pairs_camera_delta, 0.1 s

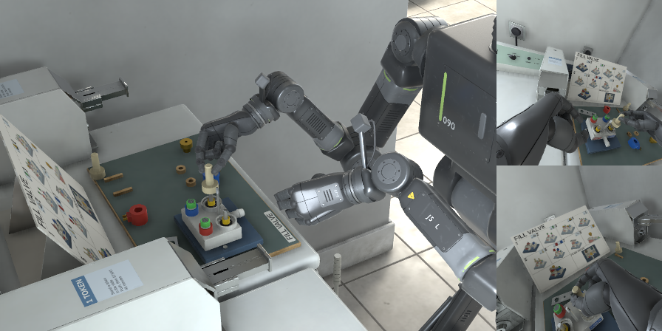R -78 5 1674, -24 92 -30, -95 -16 26, 3, tips 15 34 124, 15 61 125, 7 45 63, -10 42 56, -22 42 51. L 73 50 1501, -41 7 91, 85 -33 41, 6, tips 15 -31 124, 15 -63 126, 6 -43 74, -10 -40 66, -21 -39 59. Base. Camera 1141, -3 -81 -59

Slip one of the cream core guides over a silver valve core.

R: position x=+1 y=+9 z=+6 rotation rx=-0.5 ry=-0.2 rz=+0.3 grip=-3 thumb thumb_x=+1 thumb_y=+9 thumb_z=-3 index index_x=+1 index_y=-9 index_z=-3 middle middle_x=+0 middle_y=+0 middle_z=+0 ring ring_x=+0 ring_y=-1 ring_z=+0 little little_x=+0 little_y=+0 little_z=+0 | L: position x=+0 y=+0 z=+0 grip=+1 thumb thumb_x=+0 thumb_y=+0 thumb_z=+0 index index_x=+0 index_y=+0 index_z=-1 middle middle_x=+0 middle_y=+0 middle_z=+0 ring ring_x=+0 ring_y=+0 ring_z=+0 little little_x=+0 little_y=+0 little_z=+0 | base forward=+0 left=+0 turn_left=+0.0
